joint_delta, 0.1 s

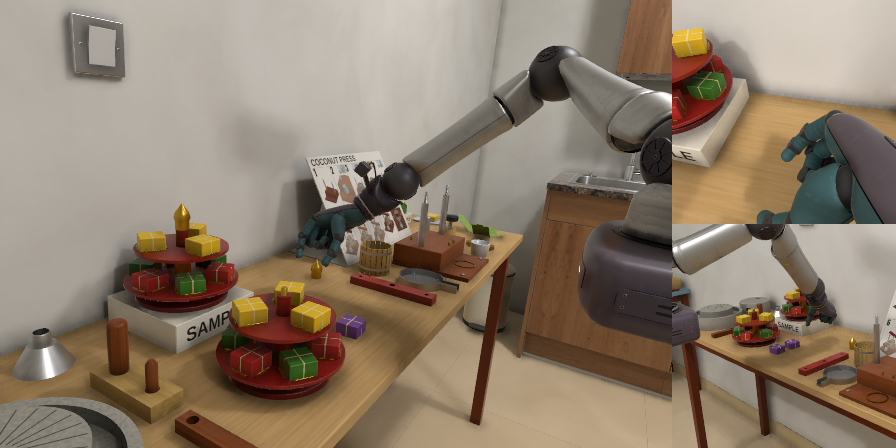R joints 50 70 47 92 20 8 -40, 636 -13 99, 3 60 -80, 100 -7 -1, 34, tips 15 13 125, 15 80 125, 6 43 74, -10 41 66, -21 39 59. Torso joints 729. Base. Camera 136 725 395, 50 -83 -25, -84 -53 7

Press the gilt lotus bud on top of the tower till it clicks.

R508514474453518463526499t500500500i500500500m500500500r500500500l500500500 B500500500
